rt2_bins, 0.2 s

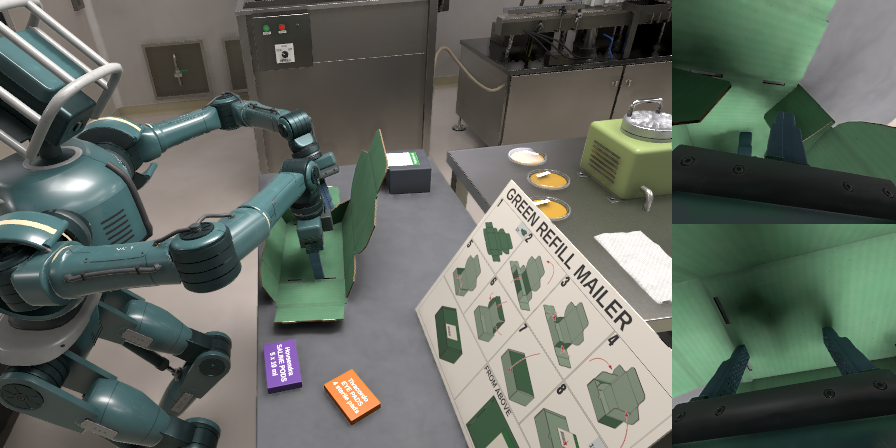R 504 -18 16, 11 0 -99, 2 100 0, 90. L 539 125 55, 31 -33 -89, 95 5 31, 0. Base. Camera 522 -849 648, 2 84 -55, 100 -6 -5

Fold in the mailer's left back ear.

0 128 128 128 128 128 128 47 132 117 121 128 128 128 254 128 128 128
